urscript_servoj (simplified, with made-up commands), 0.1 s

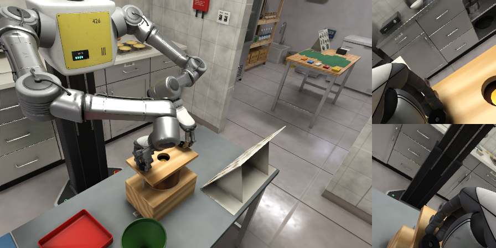R joints 72 28 -72 72 112 -98 -112, 602 -82 257, 0 -1 -100, -98 17 0, 28, tips 15 28 134, 26 72 136, 6 72 135, -12 46 60. L joints 45 42 -66 119 20 -88 84, 599 118 256, 0 1 -100, -100 -7 0, 28, tips 15 -29 135, 26 -74 136, 7 -73 136, -11 -46 60. Torso joints 889. Base. Camera 1099 -468 865, -53 64 -56, 72 69 10
right: servoj([1.2620, 0.4954, -1.2520, 1.2618, 1.9502, -1.7173, -1.9621])
right: rq_move(186)
right: set_thumb([0.015, 0.028, 0.134])
right: set_index([0.026, 0.072, 0.136])
right: set_middle([0.006, 0.072, 0.135])
right: set_ring([-0.012, 0.046, 0.060])
left: servoj([0.7884, 0.7252, -1.1544, 2.0760, 0.3540, -1.5437, 1.4578])
left: rq_move(185)
left: set_thumb([0.015, -0.029, 0.135])
left: set_index([0.026, -0.074, 0.136])
left: set_middle([0.007, -0.073, 0.136])
left: set_ring([-0.011, -0.046, 0.060])
set_torso([0.889])
set_base([0.000, 0.000, 0.0000])

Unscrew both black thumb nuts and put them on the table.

right: servoj([1.1988, 0.6100, -1.2020, 1.3794, 1.9849, -1.4835, -1.6054])
right: rq_move(175)
right: set_thumb([0.015, 0.026, 0.134])
right: set_index([0.026, 0.075, 0.135])
right: set_middle([0.006, 0.074, 0.135])
left: servoj([0.8144, 0.8657, -1.1854, 2.0903, 0.4901, -1.1625, 1.0937])
left: rq_move(168)
left: set_thumb([0.014, -0.025, 0.134])
left: set_index([0.026, -0.077, 0.136])
left: set_middle([0.007, -0.077, 0.136])
left: set_ring([-0.011, -0.045, 0.061])
